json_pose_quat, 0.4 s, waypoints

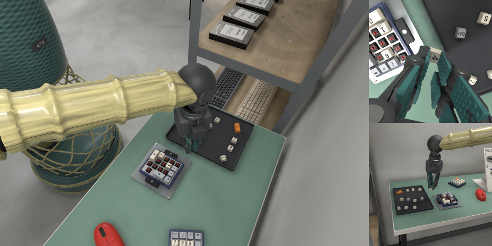R 804 -105 96, 1 0 -100, 75 66 0, 14. Camera 905 -425 658, -21 55 -81, 92 39 3
{"arm": {"position": [0.804, -0.105, 0.096], "rotation": [0.004, 0.411, 0.912, 0.001], "gripper": 0.014}}

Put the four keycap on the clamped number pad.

{"arm": {"position": [0.762, -0.145, 0.088], "rotation": [0.002, 0.627, 0.779, -0.003], "gripper": 0.000}}
